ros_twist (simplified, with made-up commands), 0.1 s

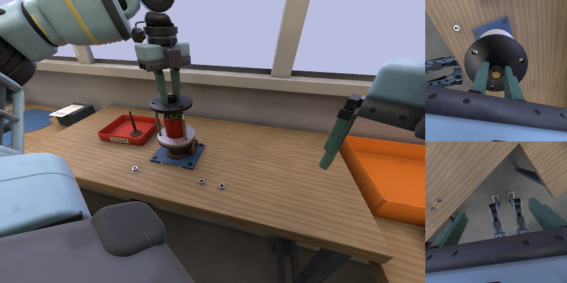R 432 17 207, 0 0 -100, 0 -100 0, 110. L 425 446 194, 0 0 -100, 100 -3 0, 26. Camera 203 63 357, 57 58 -58, 71 -70 0

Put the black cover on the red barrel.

right_twist: {linear: {x: 0.000, y: 0.000, z: 0.000}, angular: {x: 0.00, y: 0.00, z: 0.00}}
right_gripper: {position: 0.110}
left_twist: {linear: {x: 0.002, y: -0.002, z: -0.051}, angular: {x: 0.00, y: 0.00, z: 0.00}}
left_gripper: {position: 0.000}
